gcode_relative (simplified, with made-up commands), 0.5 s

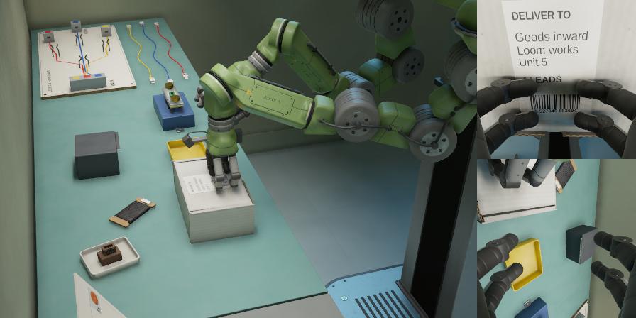R 565 -134 200, 71 -3 -71, 70 -3 71, 79, tips 19 -48 147, 18 47 146, -18 47 147, -18 -47 147. L 586 4 81, 0 0 -100, -5 -100 0, 35, tips 18 26 130, 18 -26 130, -18 -25 130, -18 26 130. Base. Camera 901 1200 891, -24 -82 -52, -96 29 0

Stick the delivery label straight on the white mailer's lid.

T1 G91 G1 X0.4 Y0.0 Z-0.2 A0.0 B0.0 C0.0 S78.6
T2 G91 G1 X0.4 Y-0.3 Z9.9 A0.0 B0.0 C0.0 S35.7
